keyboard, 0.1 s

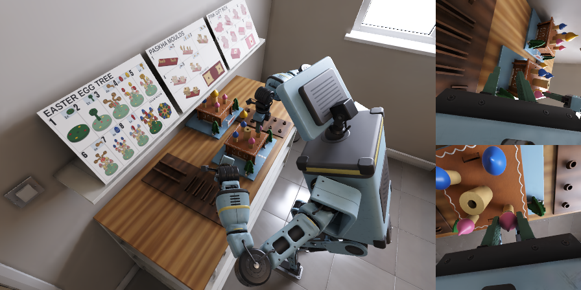R 210 847 897, 0 100 -1, 51 1 86, 33. L 1 836 644, -14 66 74, 37 -66 65, 33. Base. Camera 1858, -1 74 68, 100 1 0

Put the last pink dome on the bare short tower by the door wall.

R> f2 x4
